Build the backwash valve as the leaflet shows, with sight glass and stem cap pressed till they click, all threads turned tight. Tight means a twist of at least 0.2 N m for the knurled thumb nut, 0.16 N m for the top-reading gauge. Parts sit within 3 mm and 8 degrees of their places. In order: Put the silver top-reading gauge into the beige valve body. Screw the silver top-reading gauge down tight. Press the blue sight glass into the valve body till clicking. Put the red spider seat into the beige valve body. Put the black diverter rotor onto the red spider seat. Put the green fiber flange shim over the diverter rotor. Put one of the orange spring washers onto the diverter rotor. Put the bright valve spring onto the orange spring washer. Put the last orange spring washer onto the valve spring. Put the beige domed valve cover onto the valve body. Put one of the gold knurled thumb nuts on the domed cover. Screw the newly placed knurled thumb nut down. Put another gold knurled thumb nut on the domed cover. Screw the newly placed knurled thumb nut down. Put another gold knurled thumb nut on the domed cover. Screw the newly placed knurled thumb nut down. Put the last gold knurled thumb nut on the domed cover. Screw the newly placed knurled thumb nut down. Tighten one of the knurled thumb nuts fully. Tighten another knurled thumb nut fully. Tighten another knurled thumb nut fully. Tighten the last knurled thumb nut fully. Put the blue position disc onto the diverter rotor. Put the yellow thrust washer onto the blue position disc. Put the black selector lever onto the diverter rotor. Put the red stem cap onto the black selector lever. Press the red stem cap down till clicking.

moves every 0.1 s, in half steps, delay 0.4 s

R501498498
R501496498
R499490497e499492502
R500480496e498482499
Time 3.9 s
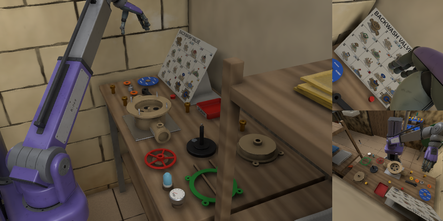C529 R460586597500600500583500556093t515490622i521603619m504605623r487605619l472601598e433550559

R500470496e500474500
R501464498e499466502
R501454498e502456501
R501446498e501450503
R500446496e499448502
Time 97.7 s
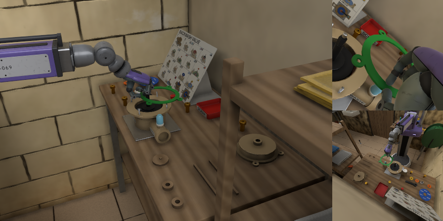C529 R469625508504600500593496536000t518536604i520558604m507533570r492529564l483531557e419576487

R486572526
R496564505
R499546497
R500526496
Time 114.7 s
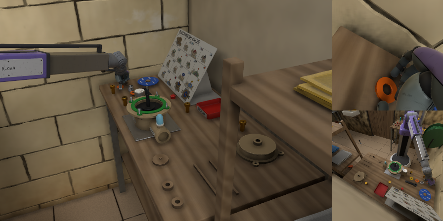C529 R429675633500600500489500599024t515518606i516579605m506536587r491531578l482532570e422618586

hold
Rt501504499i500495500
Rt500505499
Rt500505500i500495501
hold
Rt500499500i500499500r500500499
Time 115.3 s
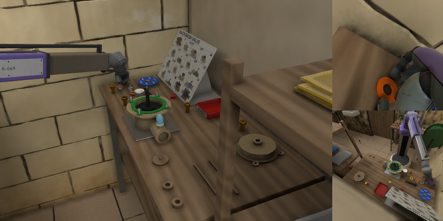C529 R429675633500600501490499599019t517522604i517576605m506536587r491531578l482532570e421618586

R500502496498500499500t500501499i500496499m500499498r500499497l501500499
Ri501496498m500498496r500499496l501500497
R500498496t501503499i501495499m500498496r500499496l502499496
R500492496m500498496r500499496l501499496
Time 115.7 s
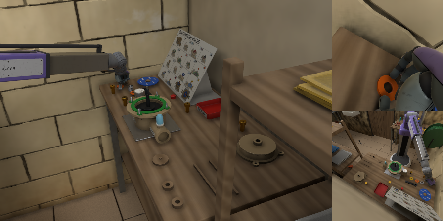C529 R429675633500600501490499599015t517526605i517574606m506536587r491531578l482532570e421618586

R502482495m500499496r500499496l501500497
R506468487500502500500t500504498i500496499m500499496r500499496l501500497
R512452468500506500500t500505498i501495498m500499496r500499496l501500497
R526442439500512500500t500506498i501494498m500499496r500499496l501500496
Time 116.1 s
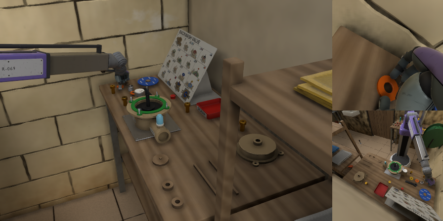C529 R429675633500600501490499599013t517525604i517572604m506534583r492530575l483531567e421618586

R536436415500516500500i501493498m500499496r500499496
R545436402500518500500m500499496r500499496l501500497
R545440395500518500500m500499496r500499496l501500497
R549442393500520500500m500500496r500500496
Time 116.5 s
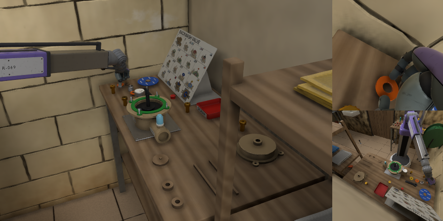C529 R431668629500600500492500600012t517525604i517572605m507533578r492529571l483531562e422610580

R547444392500520500500
R548446390498522499500
R550448391498522499500m500500498r500501498
R550450391498520499500
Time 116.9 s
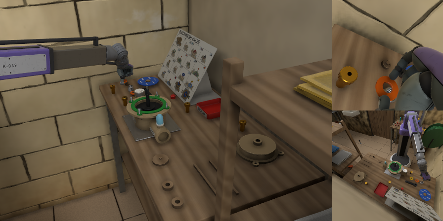C529 R440656609500600501505499600011t517525604i517571605m507532573r492528567l483531558e426600560

R551450389500520500500
R549452388500520500500
R550450391500522500500
R550450391498522499500
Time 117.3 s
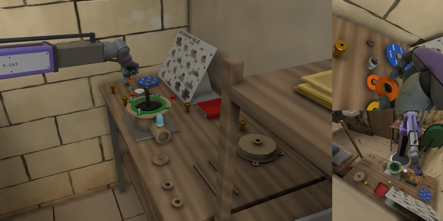C529 R450645587500600501520499598012t517525604i517571605m507532571r492529565l483531557e429591540

R550452391498520499500
R548452390498520499500
R549452393500520500500
R545454402499520502500
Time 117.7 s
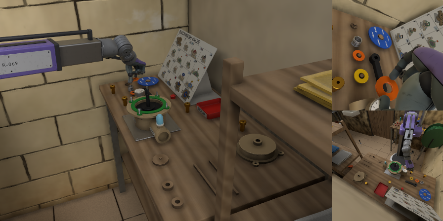C529 R460635565500600501535499594011t517525604i517571605m507532570r492529565l483531557e433582521

R537462418497516501500
R526472439498512499500
R514484465
R507492485
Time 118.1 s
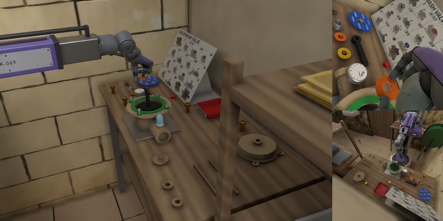C529 R470626543500600501547499588011t517525604i517571605m507532570r492529565l483531557e437575504

hold
hold
hold
hold
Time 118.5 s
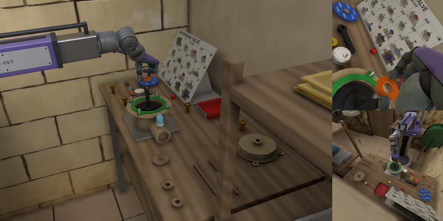C529 R475621533500600501554499584011t517525604i517571605m507532570r492529565l483531557e439571498

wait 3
R498512499506502507500
R496526498511502514500
R497540497515500516500
R497546497512500512500t499506499i501492497r499500498
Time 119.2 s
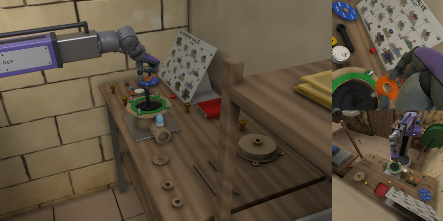C529 R475621533500600500553499585011t517525604i517571605m507532570r492529565l483531557e439571498

R497538497
R499530497
R499528497
R498536499
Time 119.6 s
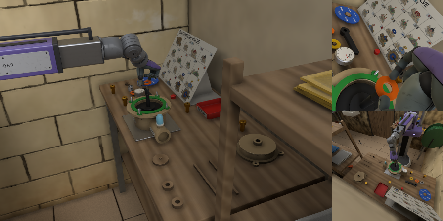C529 R474628533491599509554497584011t517525604i517571605m507532570r492529565l483531557e443579495

R498544499
R500552500
R503554499
R503554499
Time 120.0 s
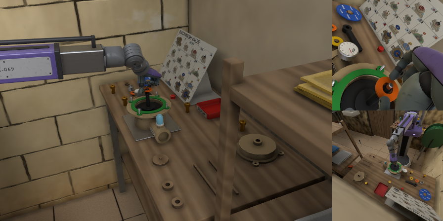C529 R474636533491599509554497584012t516525605i517571605m507532570r492529565l483531557e443585495

R501544498
R501532498
R499518497
Rt501508497i501495498
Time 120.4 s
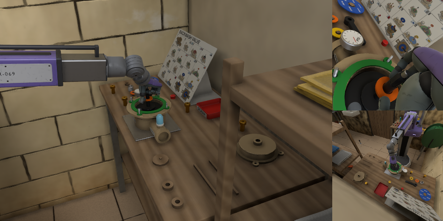C529 R474647533490599509554497584012t516525605i517571605m507532570r492529565l483531557e444594495

R498514499
hold
hold
R496498498
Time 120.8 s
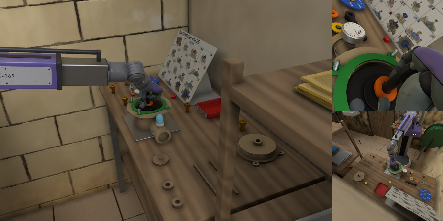C529 R475650533490599509555498584012t517524605i517570604m507532570r492529565l483531557e445596495

R496484498
R497470501
R498458499
R498452499
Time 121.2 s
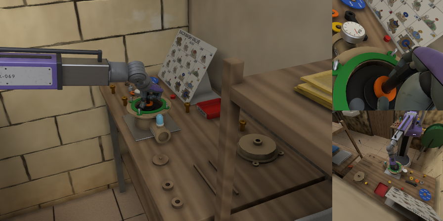C529 R475649533489599509554499584012t518524605i518570604m507532570r492529565l483531557e445596495

R499452497
R498454499
R499456497t500506497i501493497
R500454500
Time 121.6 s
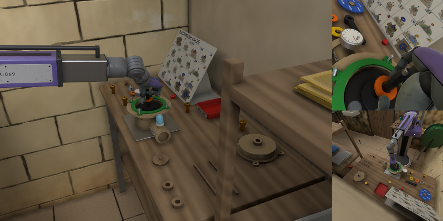C529 R474642533490599509554498584011t517525605i517571605m507532570r492529565l483531557e444590495

R500454500
R498454499
R499456497
R499460497
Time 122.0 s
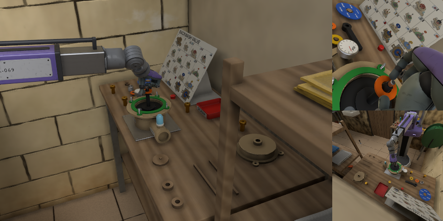C529 R474633533491599509554497584012t517525604i517571605m507532570r492529565l483531557e443583495

R501466498
R498478499
hold
hold
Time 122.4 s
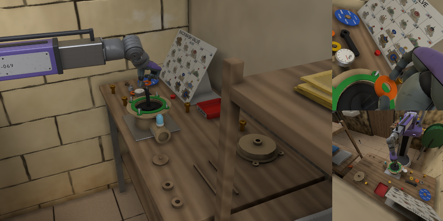C529 R475625533491599509554497584012t517525604i517571605m507532570r492529565l483531557e443575495

hold
R499512497499500497500
R497526497498500495500
R497538497498500495500
R497540497498500495500
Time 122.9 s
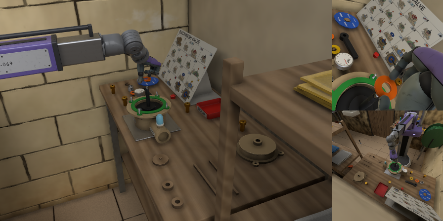C529 R474622533491599509554497584012t517525604i517571605m507532570r492529565l483531557e443573495

R497536497
R498528499t500506499
R498528499
R500536500
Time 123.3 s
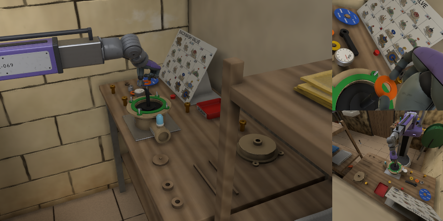C529 R474628532493599508554497584012t517525604i517571605m507532570r492529565l483531557e442579495

R501546498
R501552498
R501554498
R503552499
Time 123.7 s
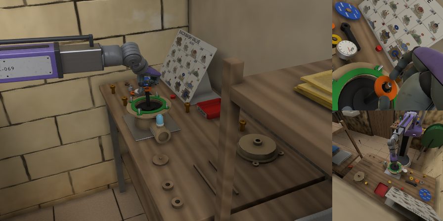C529 R474635532494600508554497584012t517525605i517571605m507532570r492529565l483531557e441585495

R504542500
R503530499
R499518497
Rt501509497i501495499
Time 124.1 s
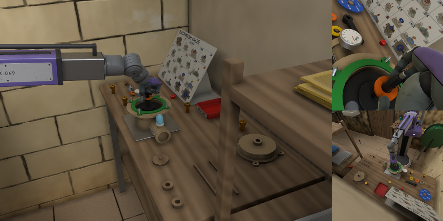C529 R475646532494600507554497584012t517525605i517571604m507532570r492529565l483531557e442594495

hold
hold
R499504497
R499492497
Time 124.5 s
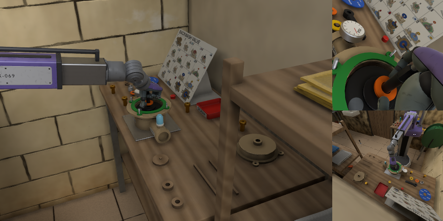C529 R475649532494600508554497584012t517524605i518570604m507532570r492529565l483531557e443596495

R500476500
R500462500
R498454499
R499454497
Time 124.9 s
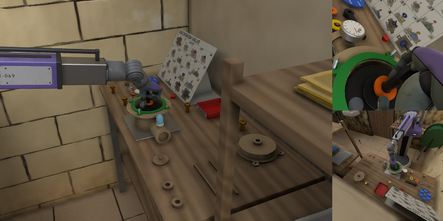C529 R475649532494600507554497584012t518525605i518570605m507532570r492529565l483531557e443595495

R499454497
R498456499
R498454499t500507497i501493497
R498456499
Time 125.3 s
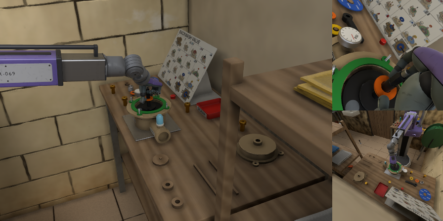C529 R475641532494600507554497584011t518525605i518571605m507532570r492529565l483531557e442588495

R501456498
R499458497
R499460497
R498466499
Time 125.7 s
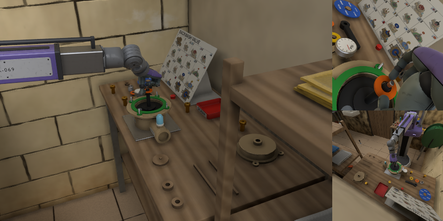C529 R475632532495600507554497584011t518526605i518571605m507532570r492529565l483531557e442581495

R500480500
hold
hold
hold
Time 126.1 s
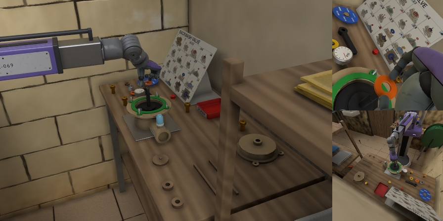C529 R475624532495600507554497584011t518526605i518571605m507532570r492529565l483531557e442575495

R497516497502498501500
R498532495
R498538495
R497534497502500501500
